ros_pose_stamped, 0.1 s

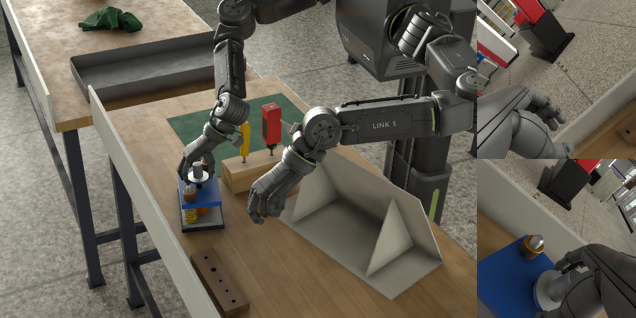R 557 28 102, -1 0 -100, 100 -2 -1, 46, tips 13 10 105, 20 69 105, 5 69 105, -8 34 53, -17 33 48. L 524 449 296, 0 0 -100, -100 -10 0, 24, tips 13 -21 105, 20 -58 106, 5 -58 105, -9 -34 55, -19 -34 49. Base. Camera 874 1370 1093, -25 -79 -56, -95 31 -1
right_pose: {position: {x: 0.5572, y: 0.0283, z: 0.1022}, orientation: {x: -0.714, y: -0.700, z: 0.005, w: 0.006}}
right_gripper: {position: 0.0460}
right_thumb: {thumb_x: 0.0125, thumb_y: 0.0104, thumb_z: 0.1046}
right_index: {index_x: 0.0198, index_y: 0.0688, index_z: 0.1052}
right_middle: {middle_x: 0.0051, middle_y: 0.0692, middle_z: 0.1051}
right_ring: {ring_x: -0.0083, ring_y: 0.0336, ring_z: 0.0527}
right_little: {little_x: -0.0174, little_y: 0.0331, little_z: 0.0478}
left_pose: {position: {x: 0.5243, y: 0.4487, z: 0.2958}, orientation: {x: 0.741, y: -0.671, z: 0.001, w: 0.001}}
left_gripper: {position: 0.0239}
left_thumb: {thumb_x: 0.0127, thumb_y: -0.0213, thumb_z: 0.1049}
left_index: {index_x: 0.0202, index_y: -0.0577, index_z: 0.1055}
left_middle: {middle_x: 0.0049, middle_y: -0.0579, middle_z: 0.1055}
left_ring: {ring_x: -0.0086, ring_y: -0.0341, ring_z: 0.0552}
left_little: {little_x: -0.0186, little_y: -0.0342, little_z: 0.0486}
base: {forward: 0.0000, left: 0.0000, turn_left: 0.000}

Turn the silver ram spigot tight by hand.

right_pose: {position: {x: 0.5569, y: 0.0280, z: 0.1034}, orientation: {x: -0.903, y: -0.430, z: 0.005, w: 0.001}}
right_gripper: {position: 0.0312}
right_thumb: {thumb_x: 0.0125, thumb_y: 0.0154, thumb_z: 0.1046}
right_index: {index_x: 0.0198, index_y: 0.0668, index_z: 0.1052}
right_middle: {middle_x: 0.0051, middle_y: 0.0672, middle_z: 0.1051}
right_ring: {ring_x: -0.0083, ring_y: 0.0336, ring_z: 0.0537}
right_little: {little_x: -0.0174, little_y: 0.0331, little_z: 0.0488}
left_pose: {position: {x: 0.5243, y: 0.4487, z: 0.2956}, orientation: {x: 0.741, y: -0.671, z: 0.001, w: 0.001}}
left_gripper: {position: 0.0241}
left_thumb: {thumb_x: 0.0119, thumb_y: -0.0211, thumb_z: 0.1049}
left_index: {index_x: 0.0202, index_y: -0.0578, index_z: 0.1055}
left_ring: {ring_x: -0.0086, ring_y: -0.0342, ring_z: 0.0549}
left_little: {little_x: -0.0183, little_y: -0.0342, little_z: 0.0482}
base: {forward: 0.0001, left: 0.0000, turn_left: 0.000}
